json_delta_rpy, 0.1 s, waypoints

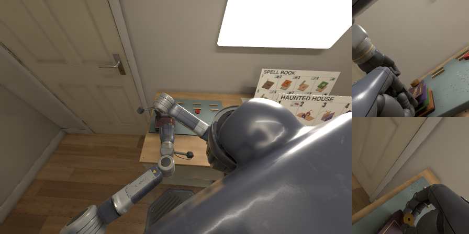R 493 -272 69, 0 1 -100, 92 -39 0, 11, tips 15 34 123, 24 61 124, 6 60 124, -10 42 56, -22 42 51. L 382 -271 52, 52 -44 -73, -56 47 -68, 0, tips 21 -44 80, 18 -47 124, 6 -43 74, -10 -40 66, -22 -39 60. Base. Head -41 52. Camera 89 -52 627, 46 -41 -79, -66 -75 0

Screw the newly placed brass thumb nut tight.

{"right": {"position": {"x": 0.5, "y": 0.6, "z": -0.7}, "rotation": {"roll": -0.5, "pitch": 0.4, "yaw": -14.6}, "grip": 0.00, "thumb": {"thumb_x": 1.0, "thumb_y": 3.1, "thumb_z": -0.5}, "index": {"index_x": -0.7, "index_y": -1.6, "index_z": -0.2}, "middle": {"middle_x": 0.6, "middle_y": -1.9, "middle_z": -0.8}, "ring": {"ring_x": -0.1, "ring_y": 0.7, "ring_z": 0.5}, "little": {"little_x": 0.5, "little_y": -0.5, "little_z": 0.3}}, "left": {"position": {"x": -0.6, "y": -0.4, "z": -0.3}, "thumb": {"thumb_x": 0.7, "thumb_y": -1.0, "thumb_z": 0.6}, "index": {"index_x": -0.4, "index_y": -1.4, "index_z": 0.1}, "middle": {"middle_x": 0.3, "middle_y": 0.3, "middle_z": 0.0}, "ring": {"ring_x": 0.0, "ring_y": 0.0, "ring_z": -0.1}, "little": {"little_x": 0.2, "little_y": 0.1, "little_z": 0.6}}, "base": {"forward": -0.4, "left": 0.1, "turn_left": 0.0}, "head": {"pan": 0.8, "tilt": -0.1}}
